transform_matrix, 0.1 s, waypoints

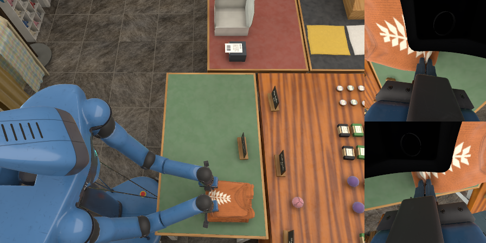R 566 -51 87, 19 3 -98, 98 11 19, 8. L 568 70 86, 19 -2 -98, -98 11 -19, 8. Base. Camera 500 -308 1699, -6 43 -90, 100 4 -5
right matrix: -0.110 0.976 0.190 0.566 0.994 0.107 0.025 -0.051 0.004 0.191 -0.982 0.087; gripper: 0.008
left matrix: -0.109 -0.976 0.188 0.568 -0.994 0.108 -0.020 0.070 0.000 -0.189 -0.982 0.086; gripper: 0.008
base: 0.000 0.000 0.000

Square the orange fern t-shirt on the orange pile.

right matrix: -0.109 0.974 0.199 0.564 0.994 0.106 0.026 -0.052 0.004 0.201 -0.980 0.091; gripper: 0.007
left matrix: -0.108 -0.974 0.198 0.565 -0.994 0.106 -0.019 0.069 -0.002 -0.199 -0.980 0.090; gripper: 0.005
